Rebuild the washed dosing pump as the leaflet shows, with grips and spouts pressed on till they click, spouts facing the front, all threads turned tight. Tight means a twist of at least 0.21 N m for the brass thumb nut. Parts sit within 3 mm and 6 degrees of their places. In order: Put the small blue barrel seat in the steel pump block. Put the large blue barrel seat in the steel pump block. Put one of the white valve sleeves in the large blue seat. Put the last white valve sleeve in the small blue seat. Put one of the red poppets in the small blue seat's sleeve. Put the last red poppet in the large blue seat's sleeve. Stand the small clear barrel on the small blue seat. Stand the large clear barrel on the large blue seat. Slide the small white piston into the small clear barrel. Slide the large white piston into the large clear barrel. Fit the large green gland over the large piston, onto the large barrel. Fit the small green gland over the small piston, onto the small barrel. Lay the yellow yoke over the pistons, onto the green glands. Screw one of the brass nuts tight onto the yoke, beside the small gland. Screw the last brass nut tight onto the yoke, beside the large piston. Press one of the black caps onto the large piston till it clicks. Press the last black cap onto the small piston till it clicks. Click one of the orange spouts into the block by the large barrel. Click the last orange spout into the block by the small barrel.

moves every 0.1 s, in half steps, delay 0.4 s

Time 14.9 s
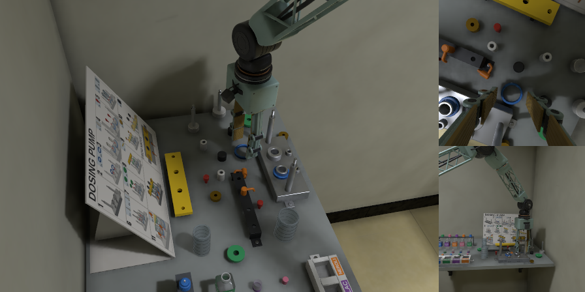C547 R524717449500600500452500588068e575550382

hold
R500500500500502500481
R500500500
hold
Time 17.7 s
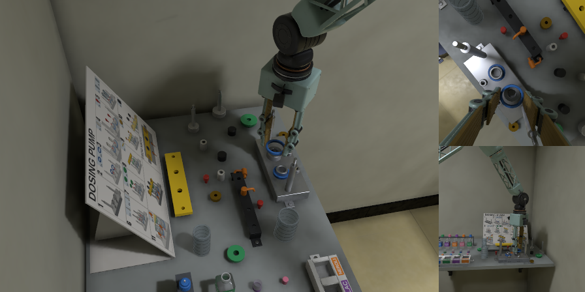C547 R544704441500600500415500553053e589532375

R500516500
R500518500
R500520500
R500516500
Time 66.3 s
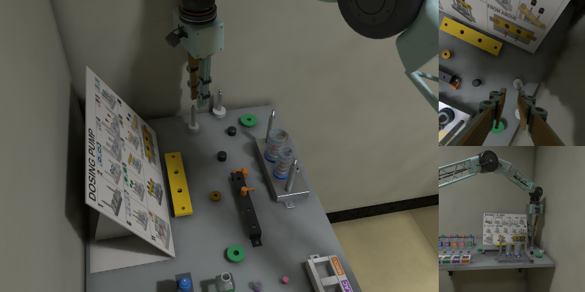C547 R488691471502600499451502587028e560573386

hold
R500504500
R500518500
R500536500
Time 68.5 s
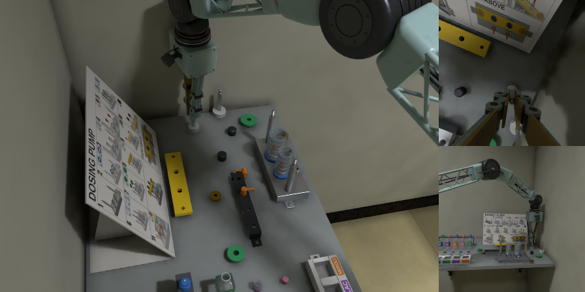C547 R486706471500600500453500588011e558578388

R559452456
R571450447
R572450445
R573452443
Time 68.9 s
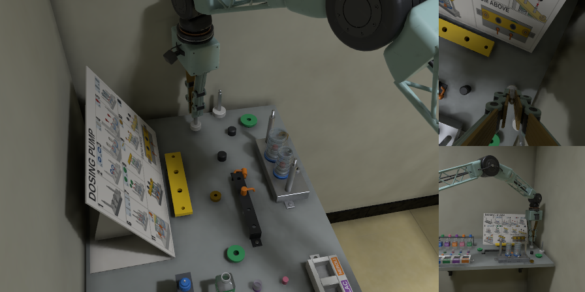C547 R491700468499600501453499588011e562569385

R575452445
R573452446
R573454446
R572454445
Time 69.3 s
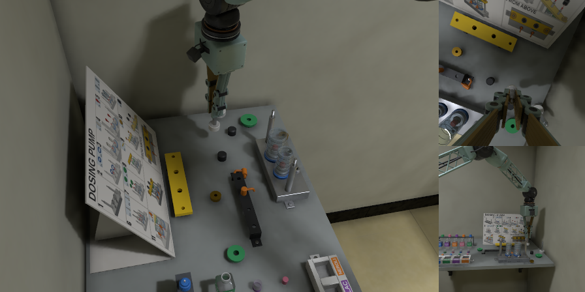C547 R506690456498600502453497588011e573545376

R572452445
R575456445
R576464446
R575478445
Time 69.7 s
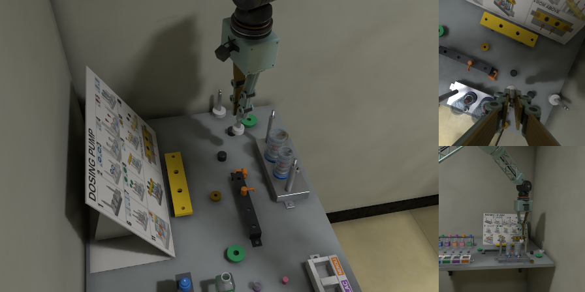C547 R523680444498600502453498588011e584528367

R572492445
R556502458
R537506474
R517506490
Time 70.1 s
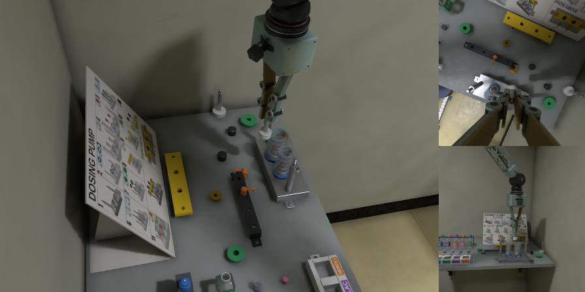C547 R539673432498600502453498588011e595514357

hold
hold
hold
R500500500
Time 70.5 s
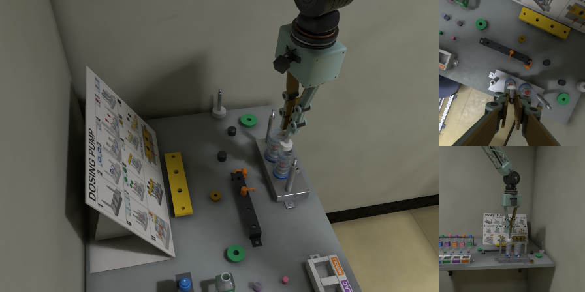C547 R548673425500600500453499588011e600510353

hold
R500504500
R500514500
R500520500
R500518500
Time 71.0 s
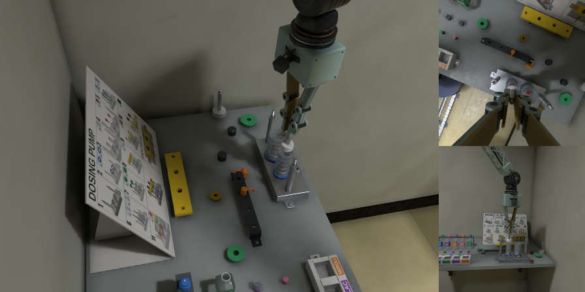C547 R548673425500600500453500588011e599510354

R500520500
R500530500
R500538500
R500542500
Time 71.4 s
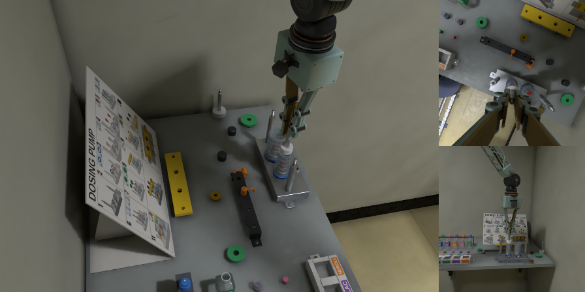C547 R548677425500600500453500588011e598512355

R500538500
R500534500
R501528498
R500528500
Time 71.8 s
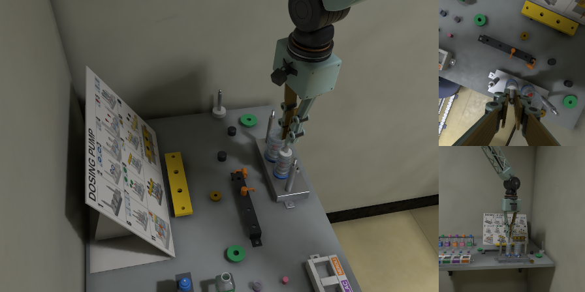C547 R548683425500600500453500588011e596514358

R500522500
hold
R501510498
hold
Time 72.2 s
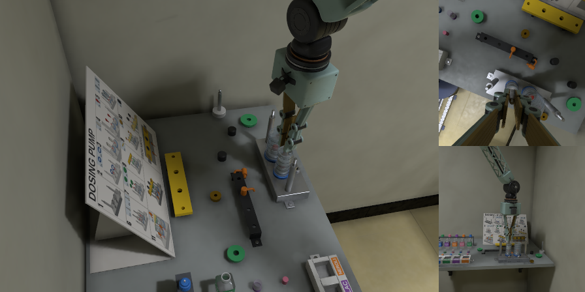C547 R548688425500600500453500588011e595516360

hold
R500506500
R500502500498500499510
R500502500500500500508
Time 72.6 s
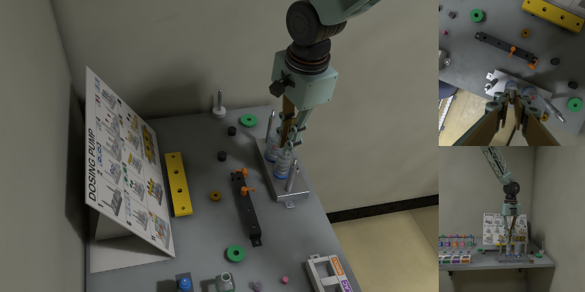C547 R548688425500600500453500588011e595517360

R501502498500500500500
hold
hold
hold
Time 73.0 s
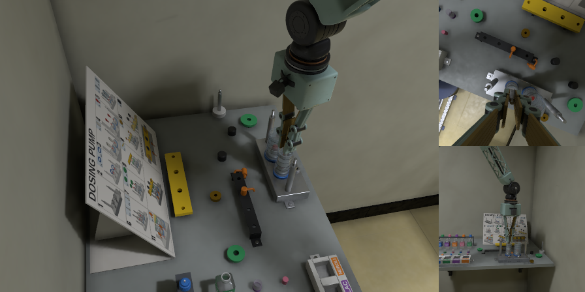C547 R548688425500600500453500588014e595517360

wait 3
R500478500
R500454500
R500426500
R494418508500496500500
R476442535503480499500
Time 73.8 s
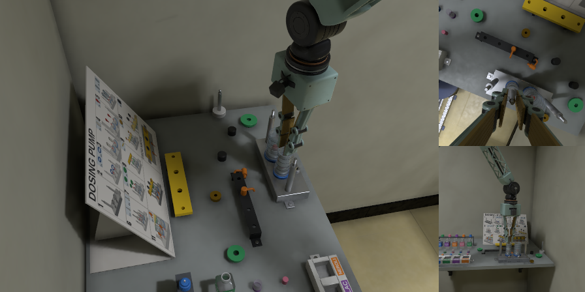C547 R548688425500600500453500588019e595516360

R459480564506464499503
R447514580507456500500
R447524580509452501505
R447528580512452501500
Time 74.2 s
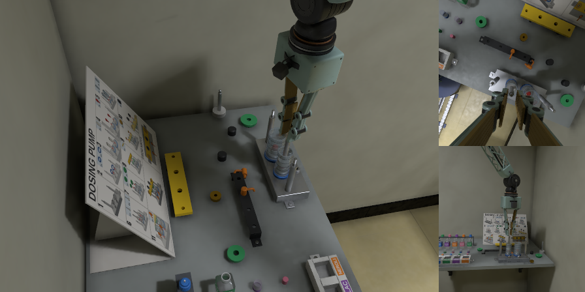C547 R547672426499600501450499586019e599510354

R446532582513452499500
R444530581513452499500
R445532584513454499500
R446532582514454500500
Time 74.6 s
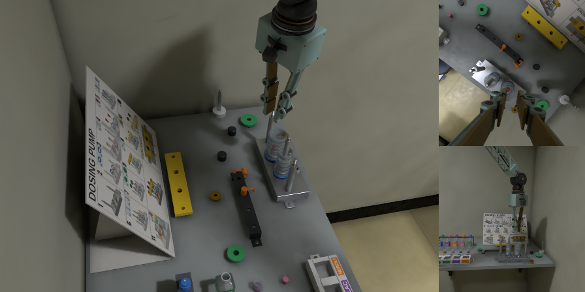C547 R536674443499600505424496565024e592521363

R444530581514452500500
R444530581516452499500
R446532582517454497500
R448532579515456496500
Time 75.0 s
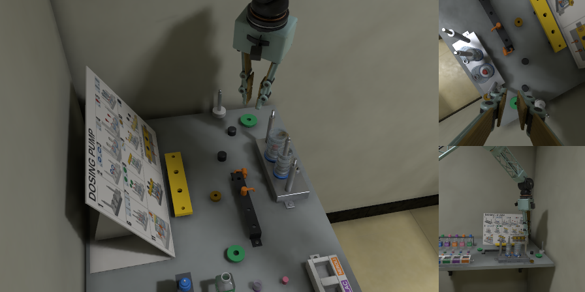C547 R525681461498599511406495534024e584534373

R450528572514458497500
R461524556513468499500
R474514538510478500500
R486506520507488500500
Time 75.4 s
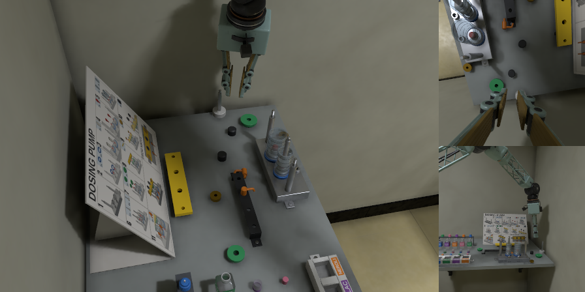C547 R513687478497598517400497499024e576548382

hold
hold
hold
hold
